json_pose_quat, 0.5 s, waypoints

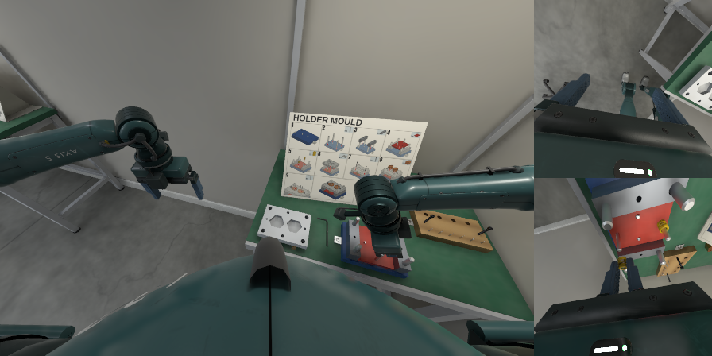R 279 -302 109, -14 -51 -85, 96 -27 0, 14. L 400 248 161, 0 0 -100, 0 -100 0, 110. Base. Camera 108 1 553, 67 1 -74, 1 -100 0
{"right": {"position": [0.279, -0.302, 0.109], "rotation": [0.167, 0.765, 0.582, -0.220], "gripper": 0.014}, "left": {"position": [0.400, 0.248, 0.161], "rotation": [0.000, -1.000, 0.000, 0.000], "gripper": 0.110}, "base": [0.000, 0.000, 0.000]}

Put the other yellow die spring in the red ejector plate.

{"right": {"position": [0.277, -0.298, 0.103], "rotation": [0.164, 0.766, 0.582, -0.220], "gripper": 0.000}, "left": {"position": [0.400, 0.247, 0.161]}}
